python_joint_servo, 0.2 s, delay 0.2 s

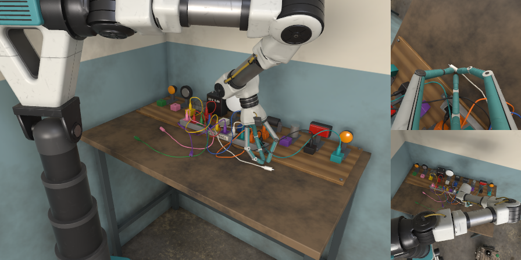R joints 66 96 -112 124 51 -67 -29, 250 -590 37, -11 -30 -95, 30 90 -32, 9, tips 0 -13 198, 9 5 198, -9 5 198. Torso joints 457. Base. Camera -655 -488 608, 88 13 -46, 14 -99 -1
arm.servo_j([1.147, 1.683, -1.957, 2.160, 0.885, -1.172, -0.498])
arm.gripper.move(0.009)
arm.move_thumb(0.000, -0.013, 0.198)
arm.move_index(0.009, 0.005, 0.198)
arm.move_middle(-0.009, 0.005, 0.198)
torso.move(0.457)
base.move(0.000, 0.000, 0.000)

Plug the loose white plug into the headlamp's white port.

arm.servo_j([1.119, 1.656, -1.981, 2.111, 0.859, -1.122, -0.483])
arm.gripper.move(0.018)
arm.move_thumb(0.000, -0.015, 0.199)
arm.move_index(0.013, 0.008, 0.200)
arm.move_middle(-0.014, 0.008, 0.199)
